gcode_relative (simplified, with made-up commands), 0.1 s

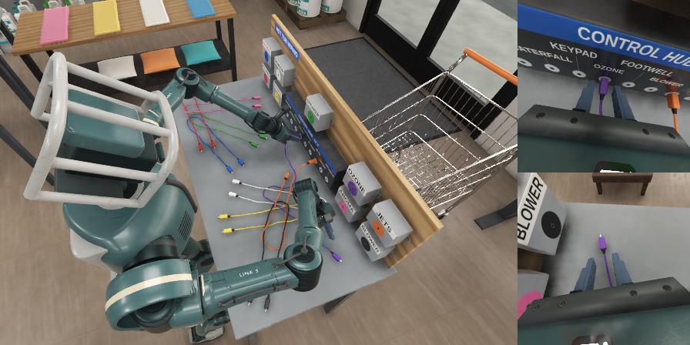R 545 -131 899, 22 -59 -77, -93 -36 0, 30. L 630 330 913, 75 0 -66, 0 -100 0, 32. Base. Camera 194 -403 1824, 20 54 -82, 94 -34 1

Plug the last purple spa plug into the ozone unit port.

T2 G91 G1 X-11.0 Y0.4 Z8.9 A0.2 B0.5 C-1.8 S31.9
